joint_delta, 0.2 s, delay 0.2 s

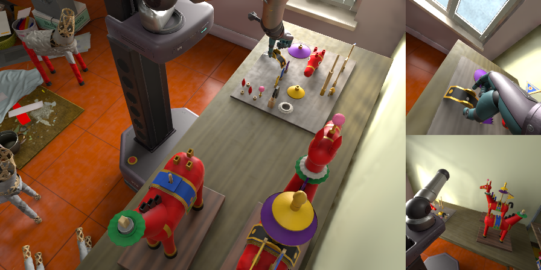R joints -21 73 38 106 17 -16 -77, 277 423 746, 0 -1 -100, 5 100 -1, 33, tips 15 13 125, 15 80 125, 7 43 74, -10 40 66, -22 39 59. Torso joints 717. Base. Camera 734 -622 1672, -37 45 -81, 77 63 0

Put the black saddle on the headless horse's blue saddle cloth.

R500501500500499500499492t500505500i500495500m500500500r500500500l501500499 B500500500
